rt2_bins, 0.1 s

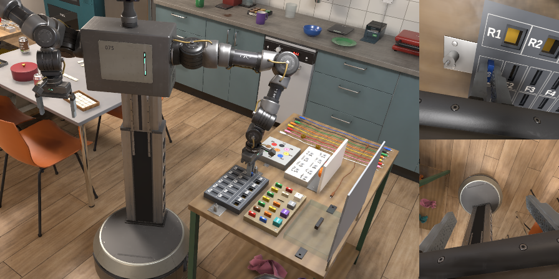R 377 -203 354, 0 0 -100, 0 -100 0, 110. L 186 545 21, 0 0 -100, 86 -50 0, 8. Base. Camera 1693 430 1169, -83 -4 -55, -9 99 6

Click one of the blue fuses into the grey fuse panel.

0 128 128 128 128 128 128 0 128 128 132 129 127 128 205 128 128 128
